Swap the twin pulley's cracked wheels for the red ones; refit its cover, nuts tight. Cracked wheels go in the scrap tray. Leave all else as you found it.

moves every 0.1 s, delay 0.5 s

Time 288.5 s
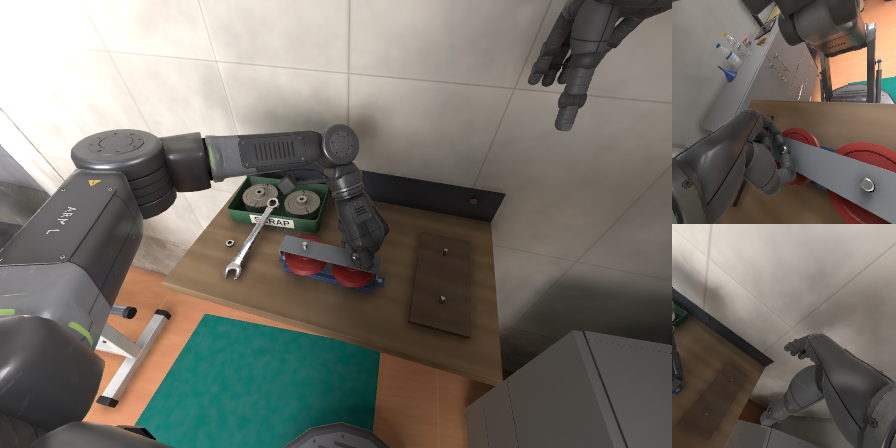C547 R567539335500600500523500597096t515488623i521606624m504606625r487607622l472604602e613524270 L512620336501600500450500586006t518468607i518440608m506455563r490458556l478458551e431561327 E514546

Li500498500r500501500
Lt500502500i500498500
Lt500503500i500497500
Lt499506500i499494500m500501502r500500501l500501501
Lt499506500m500501506r500502503
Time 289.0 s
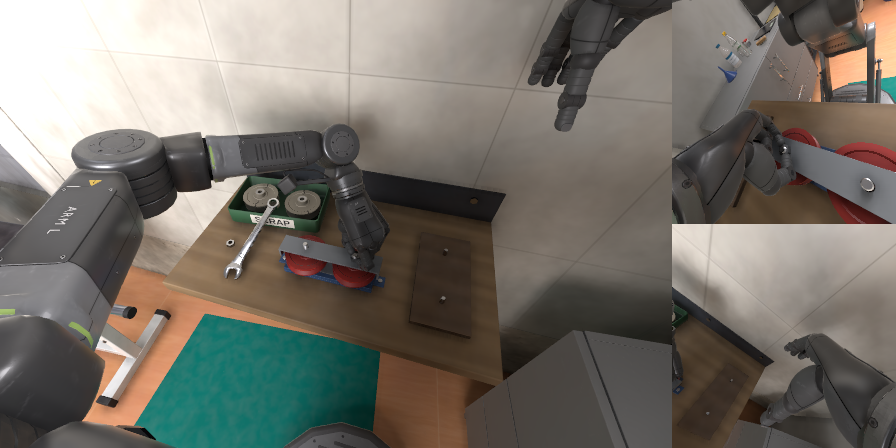C547 R567539335500600500523500597096t515488623i521606624m504606625r487607622l472604602e614524271 L513620336501600500450500587006t518468607i518440608m506455563r490457556l478458551e431561327 E514546

L498501500t499503499m500502507r500501506l501502505
Lt500500499m500501507l501501503
Lt500498500m500500506r500500503l501501506
Lr500500502l500501504
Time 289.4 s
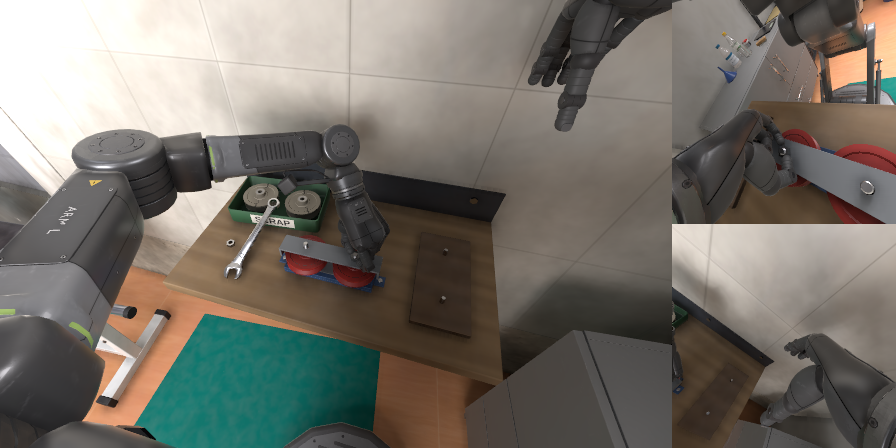C547 R567539336500600500523500597096t515488623i521606624m504606625r487607622l472604602e614524271 L513620336501600500450501587011t518472607i518437608m506455563r490458556l478458551e431561327 E514546

Lt500499500i500499499r500500502l500501504
Lr500500502l500500502
L498500499m500500501r500500502
L499493499r500500502
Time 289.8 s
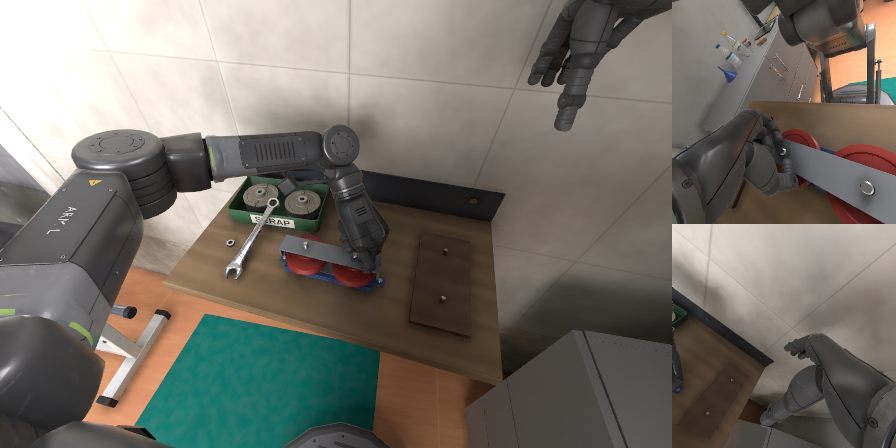C547 R567539336500600500523500597096t515488623i521606624m504606625r487607622l472604602e614524271 L512620336501600500450501586016t517476606i517432608m506457571r490459562l479460555e431561327 E514546

L497486500500498501500
L487483503500490501500
L474486507500478500500
L459492512500465499500e452489486
L449497515500456500500e442488478
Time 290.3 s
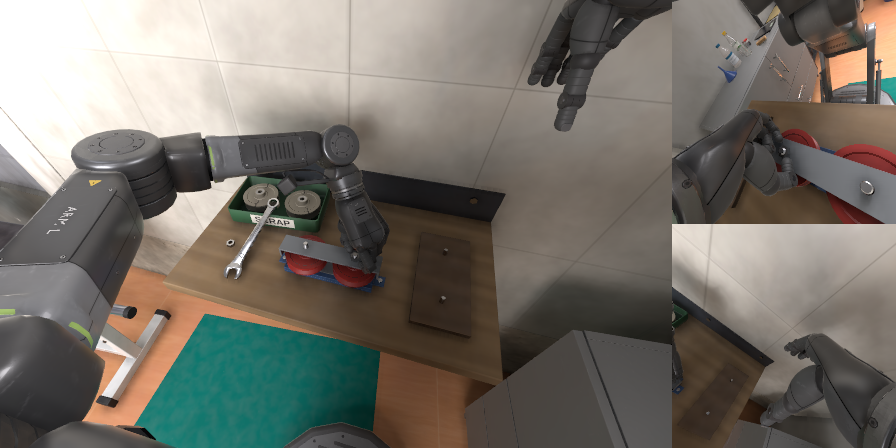C547 R567539336500600500523500597096t515488623i521606624m504606625r487607622l472604602e614524271 L512620336501600500450500586015t517474606i517431607m506457574r490460564l478461559e431561327 E514546

L444500517500452500500e440489471
L445501516500452500500e447490468
L445501516500451500500e451489464
L446500516500451499500e459489464
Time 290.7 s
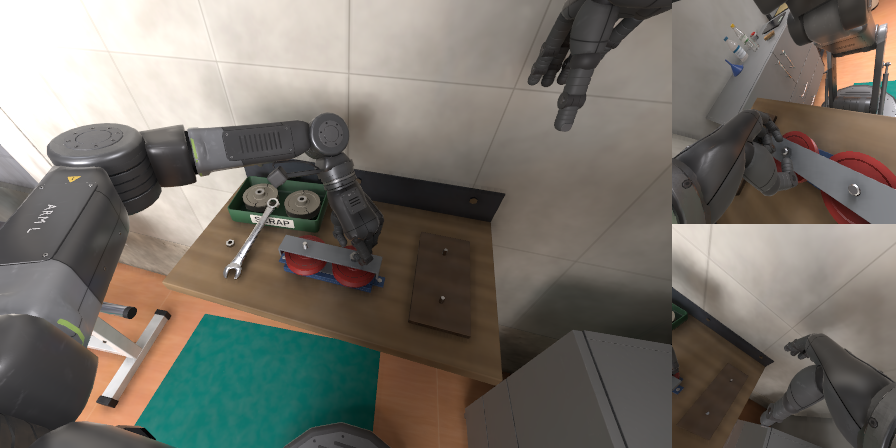C547 R567539336500600500523500597096t515488623i521606624m504606625r487607622l472604602e613524271 L508614337499600500439500579015t517474606i517431607m506457574r490460566l478461560e424558325 E514546

L446501517500452499500
L445501517500451500500
L444501517500451500500
L446501517500452500500
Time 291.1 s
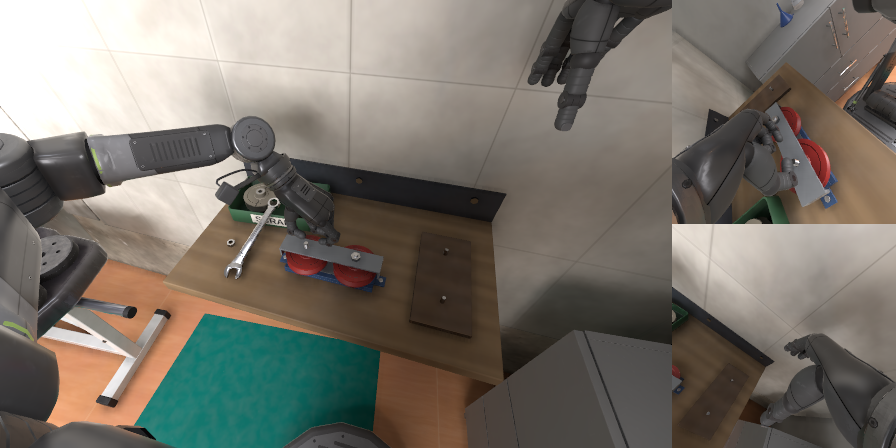C547 R567539336500600500523500597096t515488623i521606624m504606625r487607622l472604602e614524271 L488613343499600500404500528015t517474606i517431607m506457574r490460566l479461560e399555312 E514546

L445502517500452500500
L449503516500454500500
L459510513500464500500
L472519509500476500500
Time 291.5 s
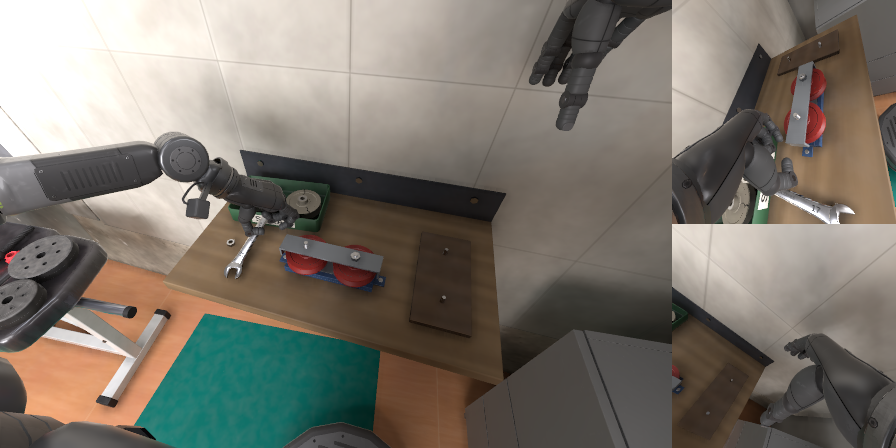C547 R567539336500600500523500597096t515488623i521606624m504606625r487607622l472604602e614524271 L467613350500600500407500463015t517474606i517431607m506457574r490460566l479461560e381552295 E514546

L485529505500487501500
L494534502
L498532500
L498526500499500500500e507500514
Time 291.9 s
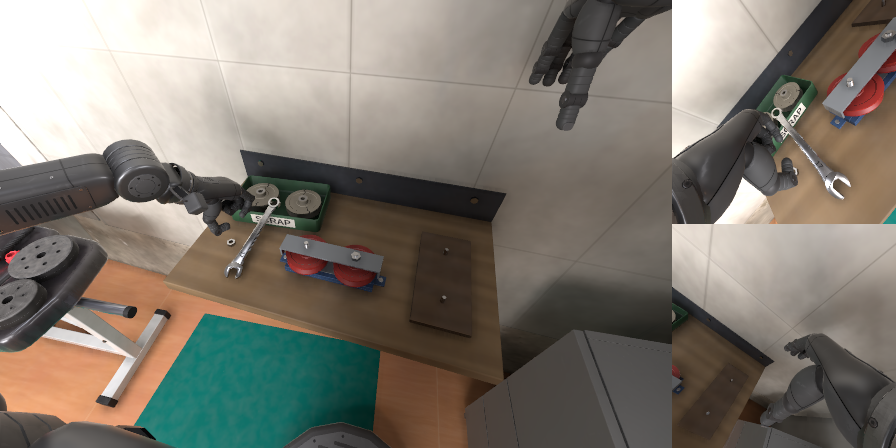C547 R567538336500600500523500597096t515488623i521606624m504606625r487607622l472604602e614524271 L447613356501600500448500415015t517474606i517431607m506457574r490460566l479461560e374554282 E514546

L499515500
L499506500500500500500
hold
hold
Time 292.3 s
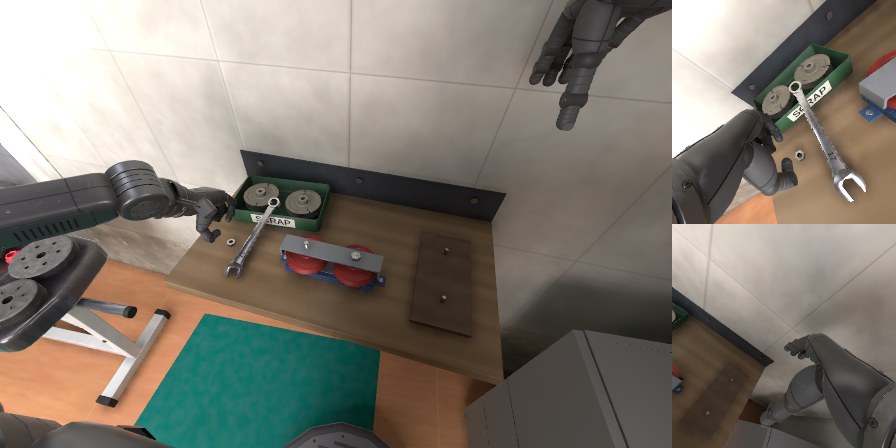C547 R567539336500600500523500597096t515488623i521606624m504606625r487607622l472604602e614524271 L439623358500600501469501405015t517474606i517431607m506457574r490460566l479461560e374555282 E514546

hold
L498508501
L498514502500501500500
L499518502500502500500
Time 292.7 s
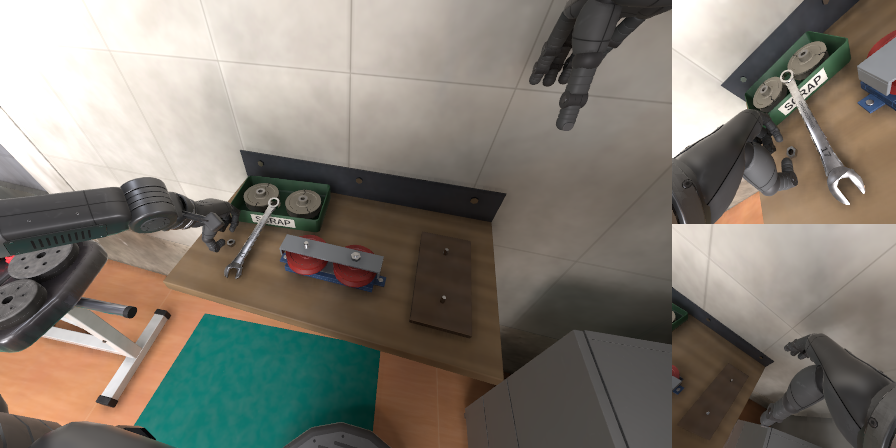C547 R567539336500600500523500597096t515488623i521606624m504606625r487607622l472604602e614524271 L439629358500600500469500405015t517474606i517431607m506457574r490460566l479461560e375556284 E514546

L499517501
L499511500
L498506500
Li500501501
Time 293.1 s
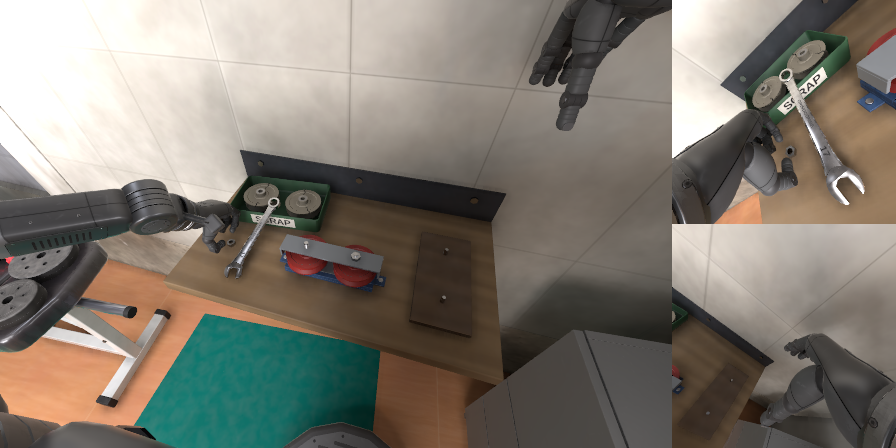C547 R567539336500600500523500597096t515488623i521606624m504606625r487607622l472604602e614524271 L439631358500600500469500405015t517474606i517431607m506457574r490460566l479461560e375556284 E514546

hold
hold
Lt500495500i500505500
hold
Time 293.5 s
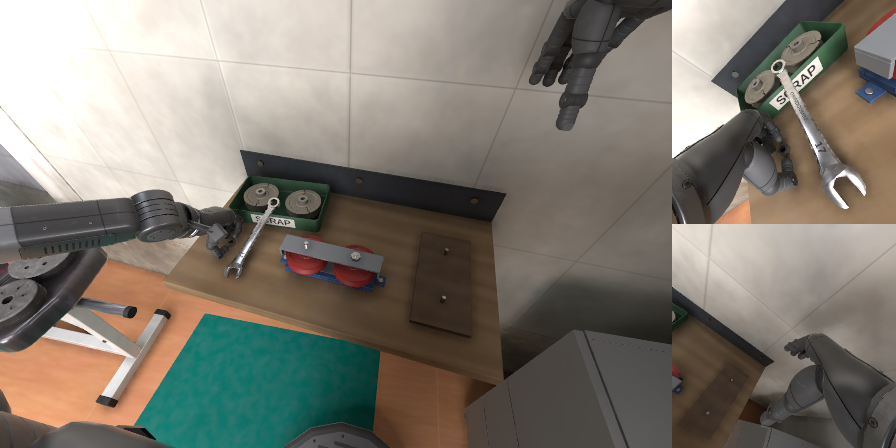C547 R567539336500600500523500597096t515488623i521606624m504606625r487607622l472604602e614525271 L439636358500600500468500405015t517474606i517431607m506457574r490460566l479461560e376557286 E514546

hold
Li500504500
Li500504500
Lt500498500
Lt500497500i500504501
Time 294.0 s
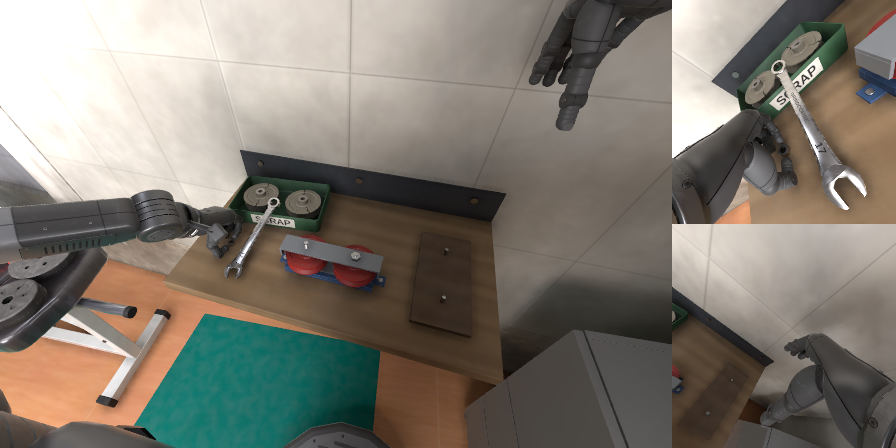C547 R567539336500600500523500597096t515488623i521606624m504606625r487607622l472604602e614524271 L439636359500600501468501405012t517472606i517434607m506457574r490460566l479461560e376557286 E514546

Lt501500500i500500501
Lt500499499i500502499m500500499r500500499
Lt501497498i501504498m500500497r500500497l500500497
Lt500495497i501505497l501500497
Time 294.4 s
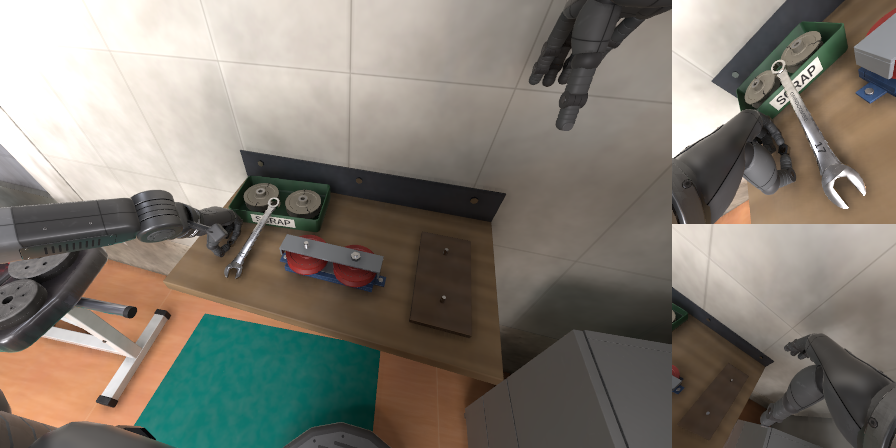C547 R567539336500600500523500597096t515488623i521606624m504606625r487607622l472604602e614524271 L439636359500600501468501405007t517469606i518438607m506457574r490460566l479461560e376557286 E514546

Li501505498m500500497r500500497
Lt500495498i501506498m500500497r500500497l501499498
Lm500500497l501500498
Lm500500497r500500497l500500498
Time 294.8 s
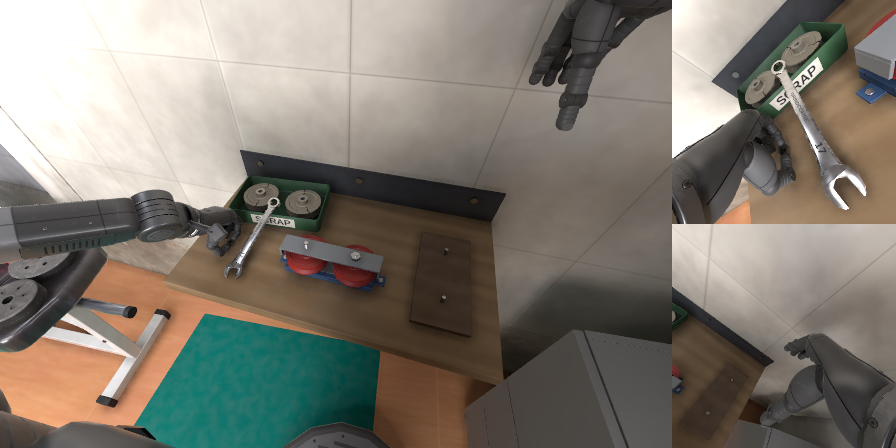C547 R567539336500600500523500597096t515488623i521606624m504606625r487607622l472604602e614524271 L439636359500600501468501405006t517469606i518439607m506457574r490460565l478461559e376557286 E514546

Lm500500497r500500497l500500498
hold
L499501500m500500497r500499498l500499498
L499494500
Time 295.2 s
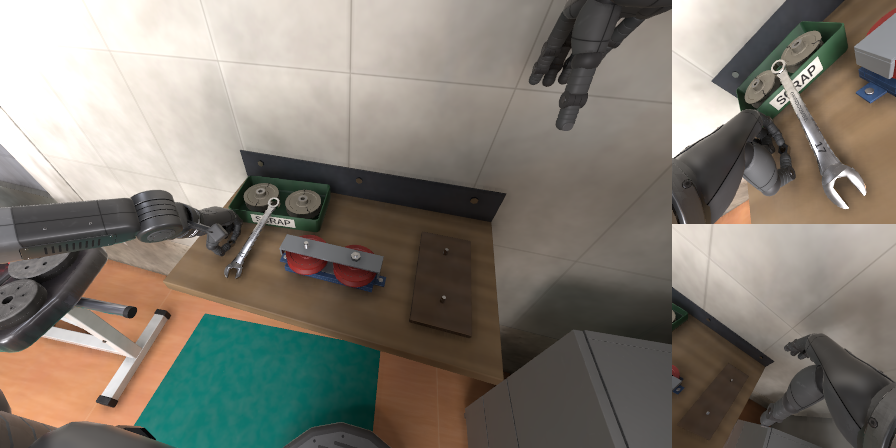C547 R567539336500600500523500597096t515488623i521606624m504606625r487607622l472604602e614524271 L439636359500600501468501405005t518467606i518439607m506457570r490460561l479460556e376557286 E514546

L499484500
L498469500m500499498r499499498l500499498
L498459500
L499451500
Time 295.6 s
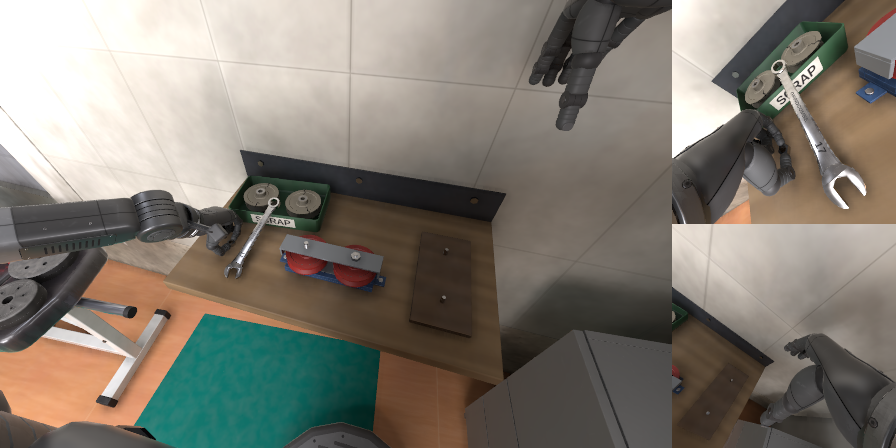C547 R567539336500600500523500597096t515488623i521606624m504606625r487607622l472604602e614524271 L439636359500600501468501405005t518467606i518439607m506457566r491460559l479460554e376557286 E514546

L502450499499497500500m500499499r500498499
L514460495499485500500
L527475490499472500500
L538489487500461500500
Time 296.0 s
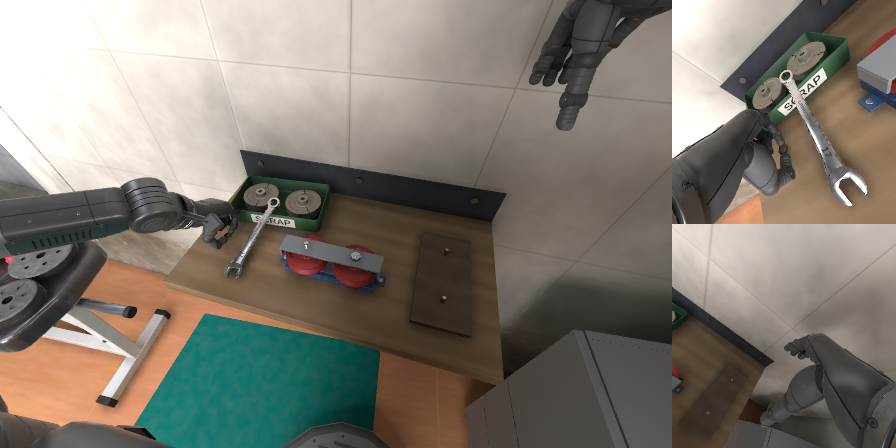C547 R567539336500600500523500597096t515488623i521606624m504606625r487607622l472604602e614524271 L439627358500600500468500405005t518467606i518439608m506456564r490459557l478459552e375556284 E514546

L543496486500455500500e550486569
L547501485500451500500e568486578
L548501484501450500500e583489577
L549503483500450500500e595488569
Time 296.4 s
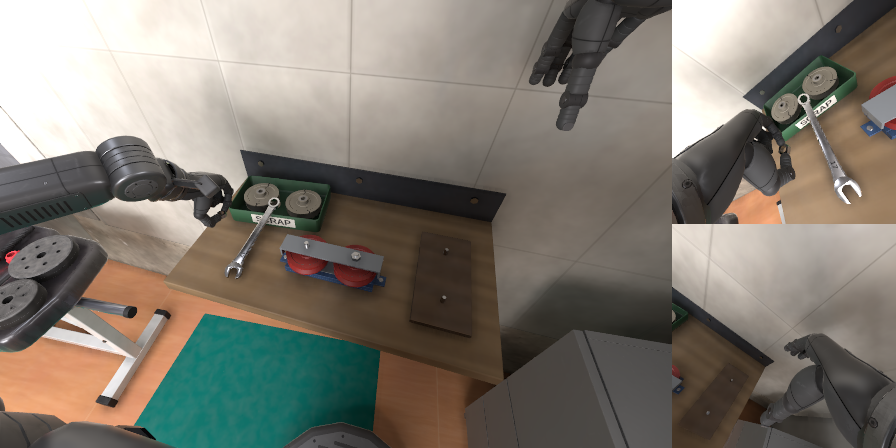C547 R567538336500600500523500597096t515488623i521606624m504606625r487607622l472604602e615525271 L443610357500600500480500402005t518467606i518439608m506455562r490457555l478458551e374553282 E514546

Re511507490 L549502482500449501500e602479557
Re511506490 L547500483499451501500e602469541
L543501484500455501500e593466525
L531504488500467500500e572476513
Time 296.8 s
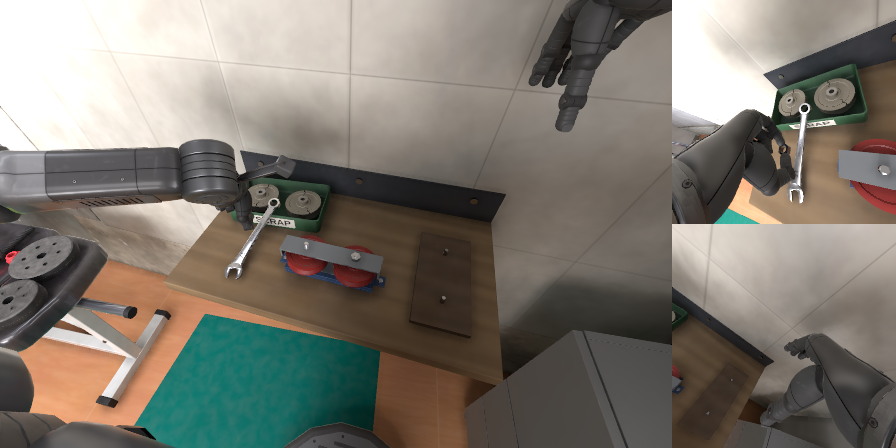C547 R567539336500600500523500597096t515488623i521606624m504606625r487607622l472604602e614525271 L460608352501600500539499408005t518467606i518439608m506455562r490457555l478458551e387550302 E514546

L517507492500480500500e551490507
L505507497500491500500e530498504
Le522500503
hold
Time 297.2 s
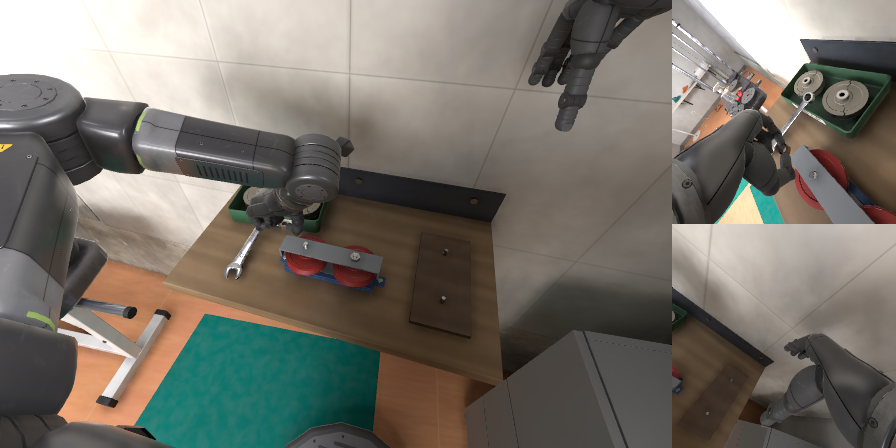C547 R567539336500600500523500597096t515488623i521606624m504606625r487607622l472604602e614525271 L479608345500600500588500452005t518467606i518439608m506455562r490457555l478458551e418543323 E514546

L499501500499500499500
hold
hold
hold
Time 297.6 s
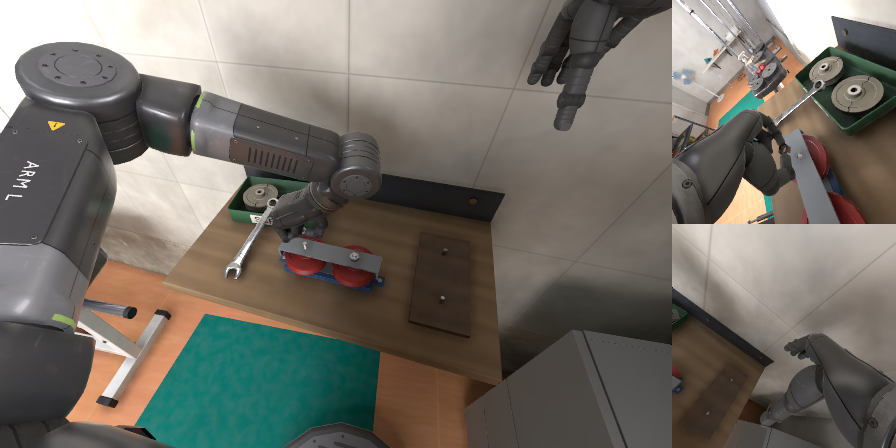C547 R566539336500600500523500597096t515488623i521606624m504606625r487607622l472604602e613524271 L486610343499600501597501476005t518467606i518439608m506455562r490457555l478458551e434537326 E514546

L498501499501500500500
hold
hold
hold
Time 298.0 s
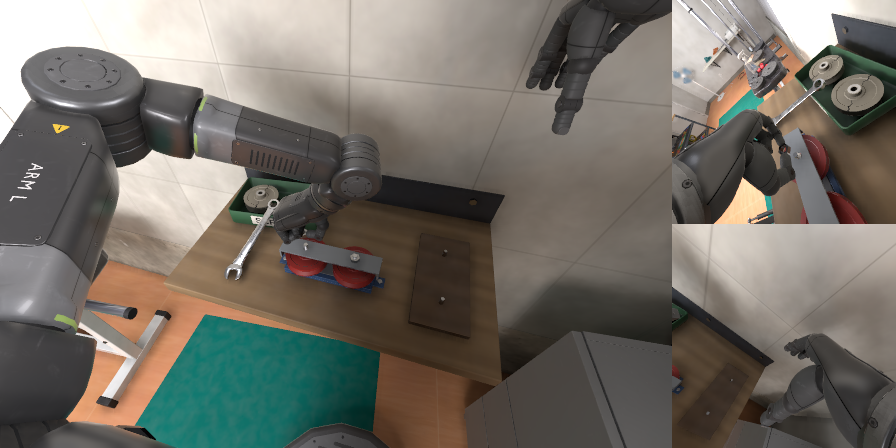C547 R567540336500600500523500597096t515488623i521606624m504606625r487607622l472604602e614525271 L486611343500600500597500476005t518467606i518439608m506455562r490457555l478458551e435538326 E514546

L498507500e519500502
L499513500e522499502
L499516500e523498502
L499515500e522500502
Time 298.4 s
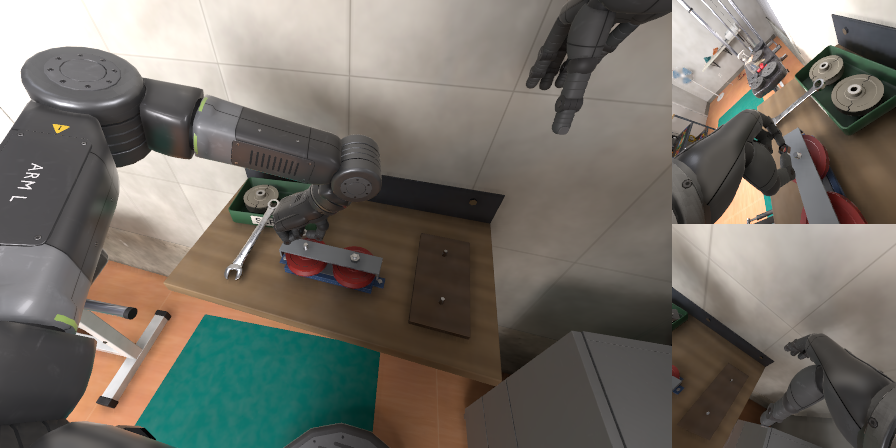C547 R567540336500600500523500597096t515488623i521606624m504606625r487607622l472604602e614525271 L486611343500600500597500476005t518467606i518439608m506455562r490457555l478458551e435538326 E514546

L499513500e520501502
L498511499
L499507500
L498507499t500496498i501507496
hold
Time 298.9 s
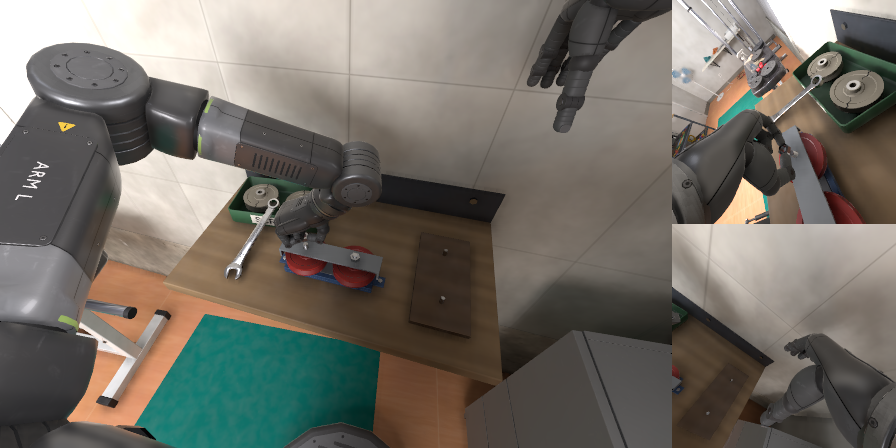C547 R567539336500600500523500597096t515488623i521606624m504606625r487607622l472604602e614525271 L486614343500600500597500476005t518467606i518439608m506455562r490457555l478458551e437538326 E514546

L498503500
L498501500
hold
hold
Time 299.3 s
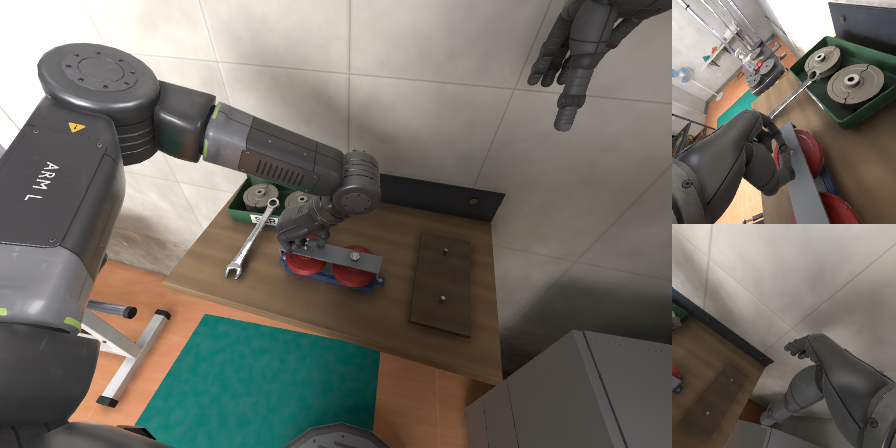C547 R567539336500600500523500597096t515488623i521606624m504606625r487607622l472604602e614525271 L486618343500600501597500476005t518467606i518439608m506455562r490457555l478458551e438538327 E514546

hold
L498501500500501500500
hold
L498501500500502500500
L498501500500507500500
L498501500500515500500
L497501501500533499500
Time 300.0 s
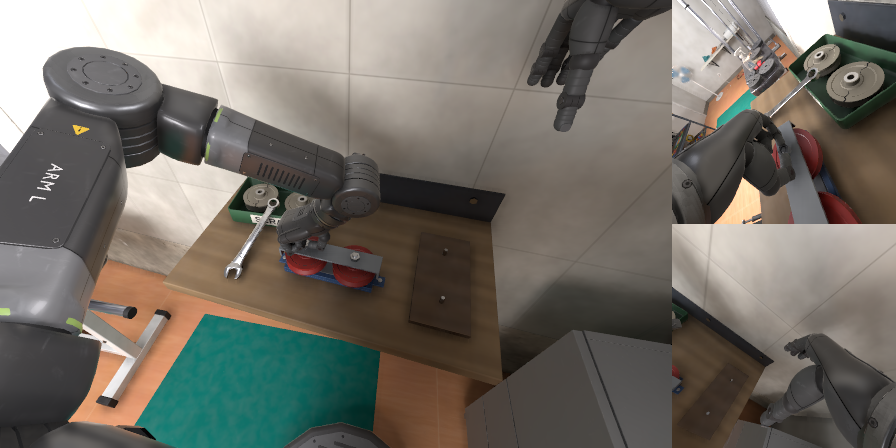C547 R567539336500600500523500597096t515488623i521606624m504606625r487607622l472604602e613525271 L486619343500600501597500476006t518468606i518440607m506455562r490457555l478458551e438539327 E514546

L497501501500550499500e491486495
L497501501500560500500
L498501501500561500500e475486491
L498501501500562500500e462499489
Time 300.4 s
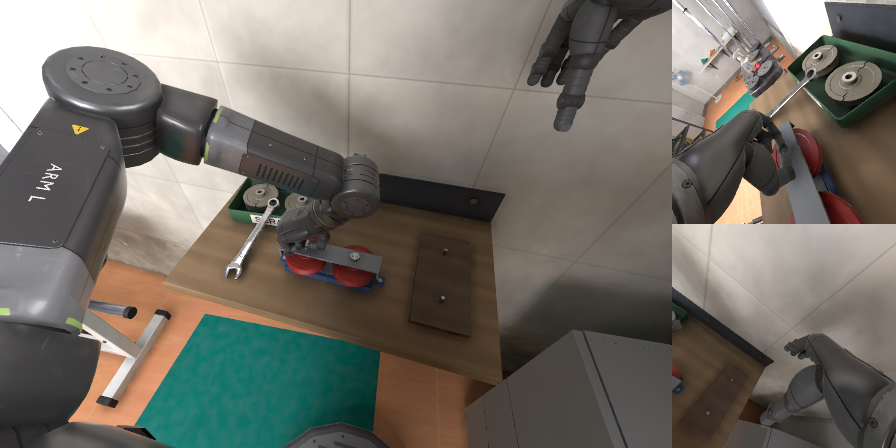C547 R567539336500600500523500597096t515488623i521606624m504606625r487607622l472604602e613525271 L486619343500600500596500472006t518468606i518440607m506455562r490457555l478458551e438539327 E514546

L499501501500563500500
L499501501500563500500
L499501501500562499500
L500501500500556499500e480491485
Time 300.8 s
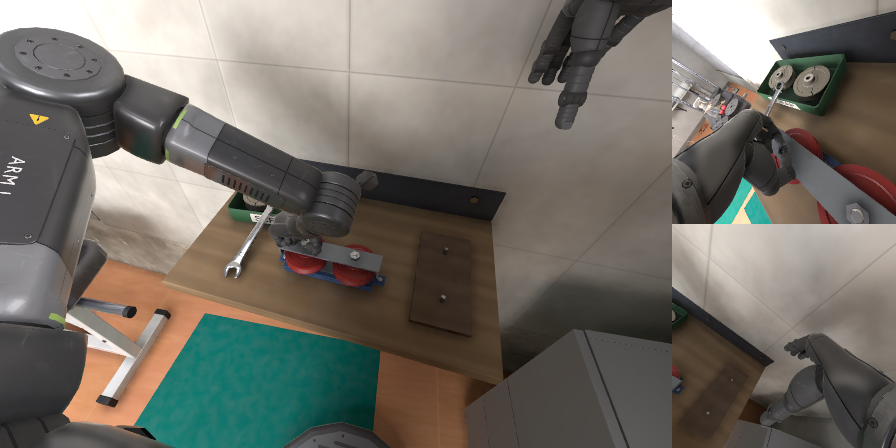C547 R567538336500600500523500597096t515488623i521606624m504606625r487607622l472604602e613524271 L486618343500600500564500423006t518468606i518440607m506455562r490457555l478458551e429534324 E514546

L500502499500551499500
L500501499499544500500e517468500
L499501500499533500500
L498500501500523500500e522479506
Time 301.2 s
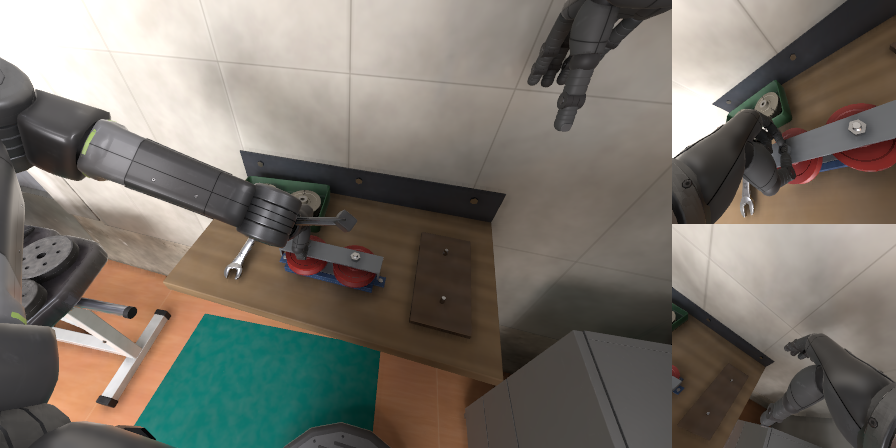C547 R567539336500600500523500597096t515488623i521606624m504606625r487607622l472604602e614525271 L486619344500600500485499401006t518468606i518440607m506455562r490457555l478458551e408535316 E514546

L497500502500518500500e510497505
L498500502500518499500e500512505
L498500501500519499500
L499501500500520500500e495529507
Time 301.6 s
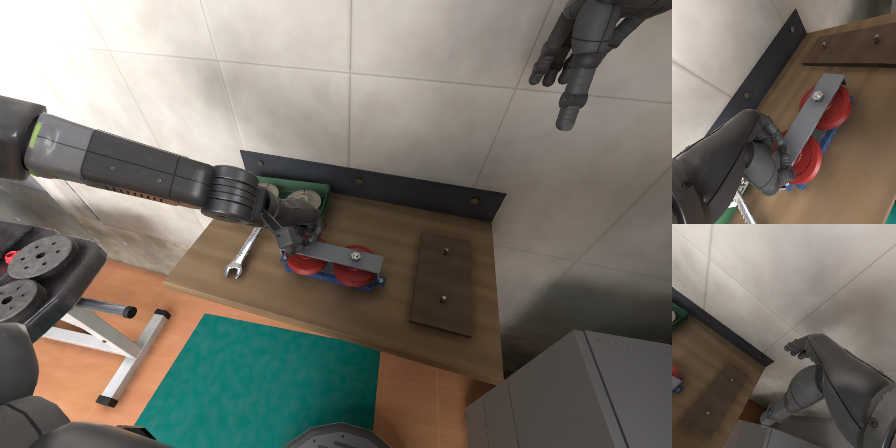C547 R567539336500600500523500597096t515488623i521606624m504606625r487607622l472604602e614525271 L487619344500600500424500435006t517467606i518439607m506455562r490457555l478458551e401530309 E514546

L499501500500524501500
L499501500500532500500
L499501500500539499500
L499501499500545500500
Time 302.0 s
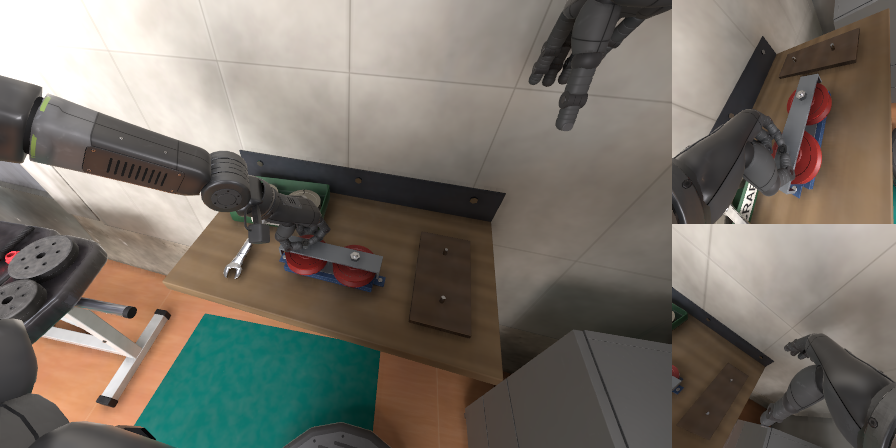C547 R567539336500600500523500597096t515488623i521606624m504606625r487607622l472604602e614525271 L487619344500600500409500459006t517467606i518439607m506455562r490457555l478458551e402528310 E514546

L499501499500554500500e539516527
L500501499500560500500
L499501498500562499500e557507530
L499501498500563499500
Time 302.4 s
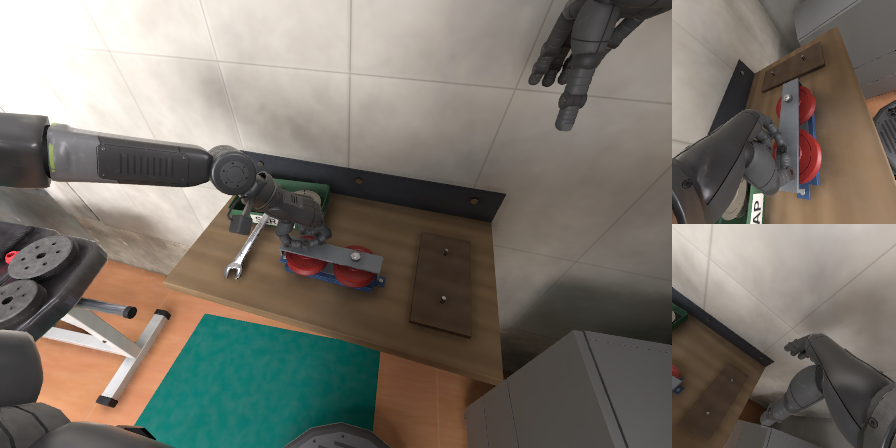C547 R567539336500600500523500597096t515488623i521606624m504606625r487607622l472604602e614525271 L487619344499600500400499491006t517467606i518439607m506455562r490457555l478458551e397542310 E514546

L498501497500563500500e563499523
L498501497501564500500
L498501497501562500500e556494513
L497501498501563501500
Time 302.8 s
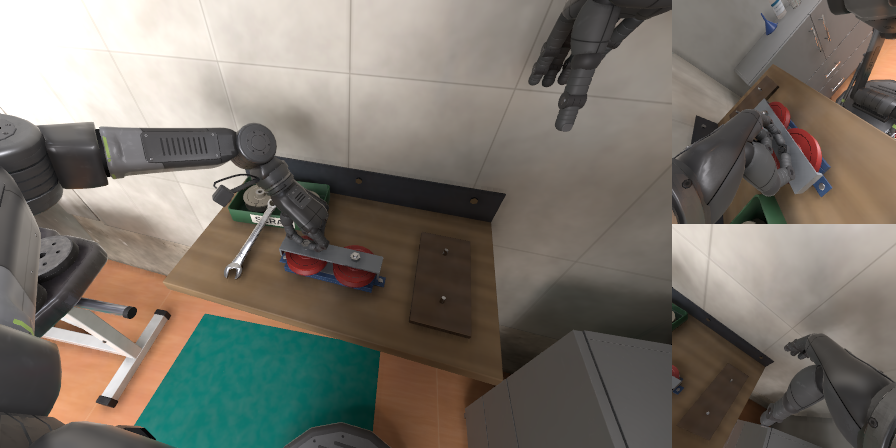C547 R567539336500600500523500597096t515488623i521606624m504606625r487607622l472604602e614525271 L487619344499600499417500556006t517467606i518439607m506455562r490457555l478458551e407551318 E514546

L497501498501563501500e546490506
L497500499501551501500
L497500499500529501500
hold
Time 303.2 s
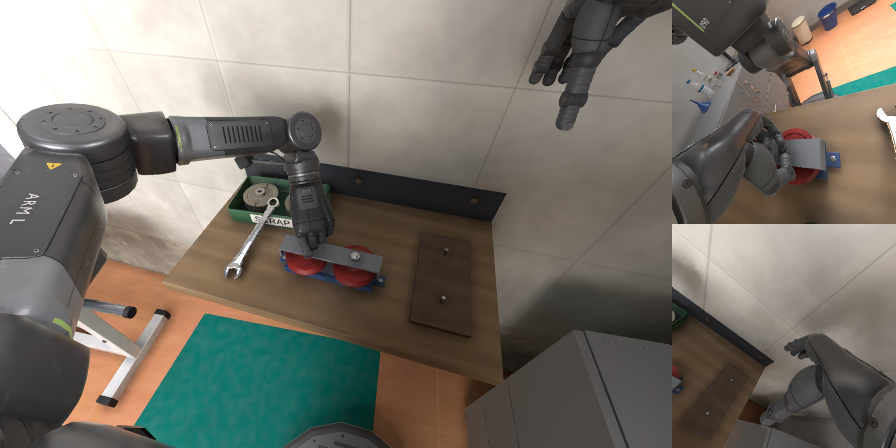C547 R567539335500600500523500597096t515488623i521606624m504606625r487607622l472604602e614524271 L488619343500600500488500599006t518468606i518440607m506455562r490457555l478458551e425552325 E514546

hold
hold
L498501500501499499500t499496499i501505498
Lt500499499i500502499
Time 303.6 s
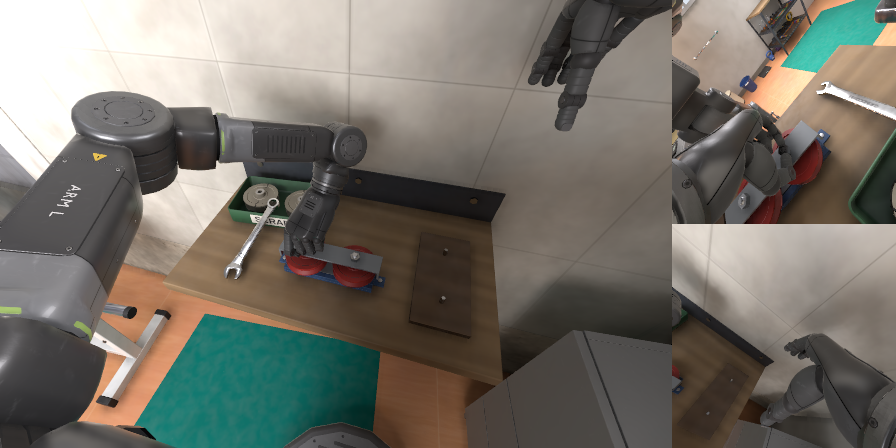C547 R567539336500600500523500597096t515488623i521606624m504606625r487607622l472604602e613524271 L487619343500600500563500578006t518468606i518440607m506455562r490457555l478458551e437550328 E514546

L498500500500499500500t500501500i500499500
L498500499500498500500t500502500
L498499499500493500500t500502500i500498500
L498498499500485500500t500503500i500498499
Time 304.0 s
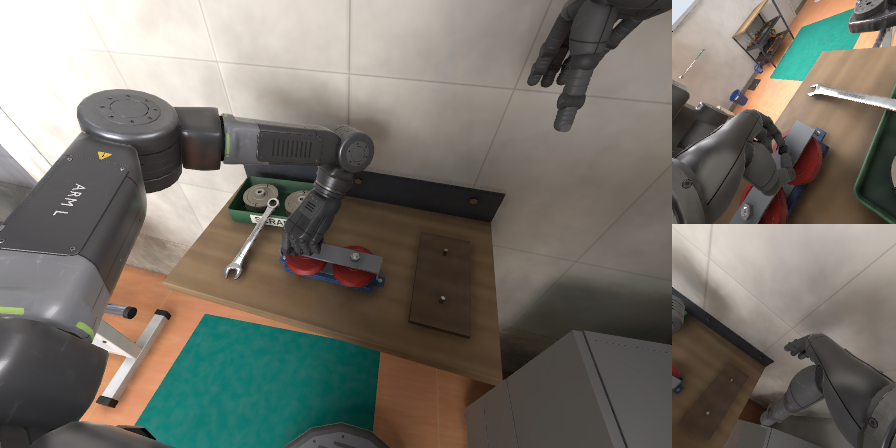C547 R567539336500600500523500597096t515488623i521606624m504606625r487607622l472604602e613525271 L487619343499600500569501572006t518468606i518440607m506455562r490457555l478458551e438549328 E514546

L499498500500467500500t500505500i499494500m500501502r500501501l500501501e501502500
L499499501500450500500m500501506r500501502
L499499501500440500500i499496501r500502506l500501504e480503497
L499500501500438499500m500500506r500501504l501501504
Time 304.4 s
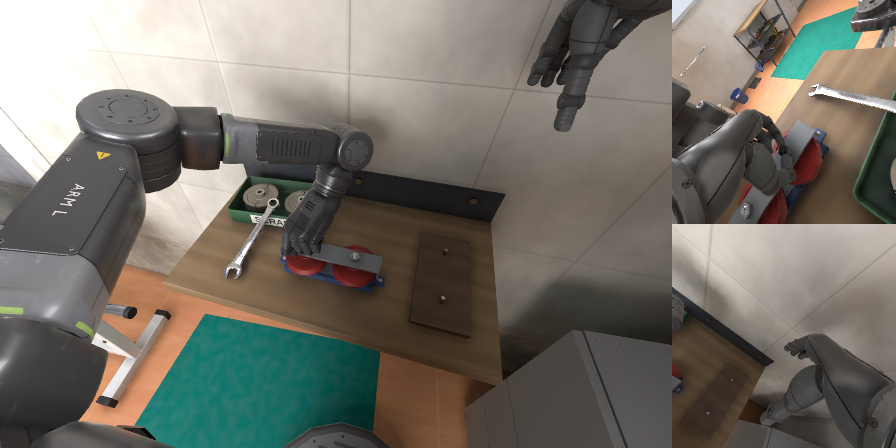C547 R567539336500600500523500597096t515488623i521606624m504606625r487607622l472604602e613525271 L487619343500600500567500574008t518469607i518439607m506455562r490457555l478458551e438549328 E514546

L498500501501438499500t499500500m500500506r500502507l501501506e464499491
L498501501500437500500i500499500r500501505
L498500501500438500500m500500504r500501504l500500503e460493484
L498501501500438499500r500500502l500500502
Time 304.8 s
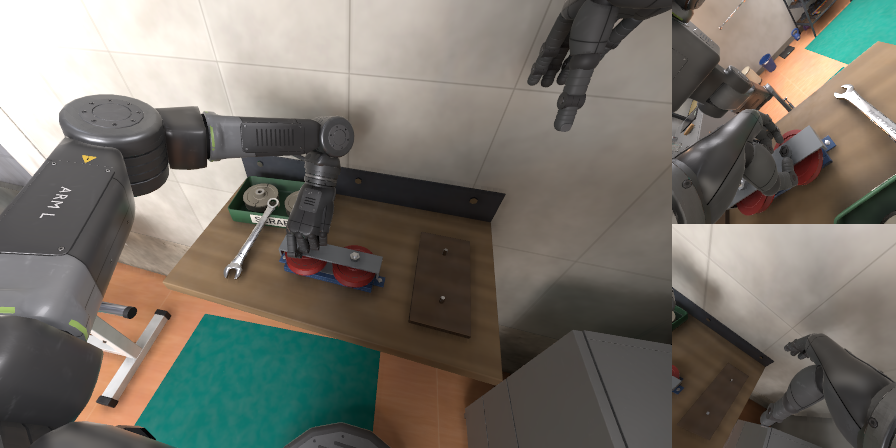C547 R567539336500600500523500597096t515488623i521606624m504606625r487607622l472604602e613525271 L487618343499600500524500597015t518474607i517433607m506456566r490458557l478459552e433551328 E514546

Re511506490 L498500500501440499500e464483479
L498501500501442499500
L498500500501451499500
L499500499501462499500e496473493
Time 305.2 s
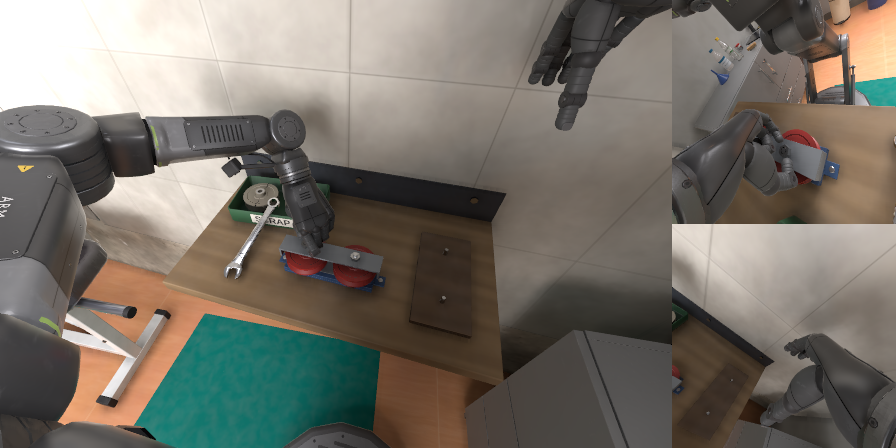C547 R567538335500600500523500597096t515488623i521606624m504606625r487607622l472604602e614524271 L487618344499600500442499582016t517475607i517432608m506456573r490460564l479461558e417551323 E514546

L498501500500468499500
L498501500500470500500
L497501500500471500500
L497499499500473500500e514478504
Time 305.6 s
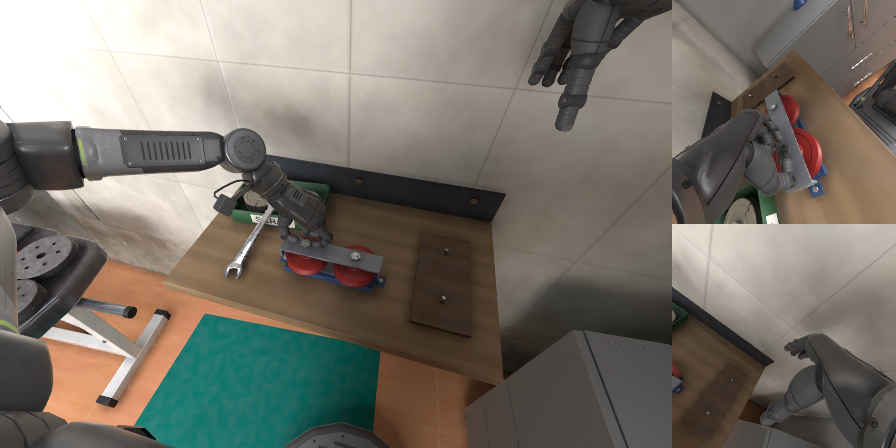C547 R567539336500600500523500597096t515488623i521606624m504606625r487607622l472604602e614525271 L487618344499600500401499515016t517475607i517431608m506456574r490460566l479461559e400547313 E514546

L497500499500474499500e506500504
L498500501500474499500e500517505
L498500502500474500500e500524507
Re512507489 L497500501500467500500e506530511
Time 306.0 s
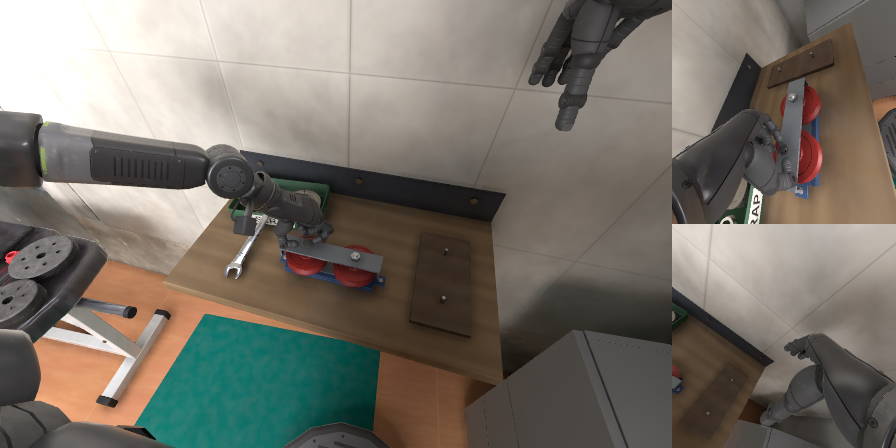C547 R567539336500600500523500597096t515488623i521606624m504606625r487607622l472604602e614525271 L487618344499600500404499471016t517475607i517431608m506456574r490460566l479461559e396539309 E514546

L497501501501457500500
L498500500501448500500
L499500500501442500500
L499500499500439500500e561503538
